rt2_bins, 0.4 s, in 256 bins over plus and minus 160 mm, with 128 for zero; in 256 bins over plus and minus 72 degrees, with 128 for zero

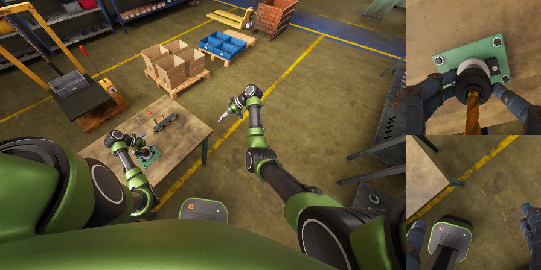R 663 -93 211, 12 5 -99, 38 -92 0, 126, tips 0 -75 146, 12 74 147, -12 74 147. L 402 442 90, 0 0 -100, 53 -85 0, 47, tips 0 34 145, 12 -30 146, -12 -30 147. Camera 102 11 919, 50 7 -86, 14 -99 0

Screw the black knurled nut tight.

0 128 127 128 128 128 128 0 128 128 128 128 128 128 128 128 128 128 128 128 128 128 213 155 128 128 128 128 127 128 128 125 128
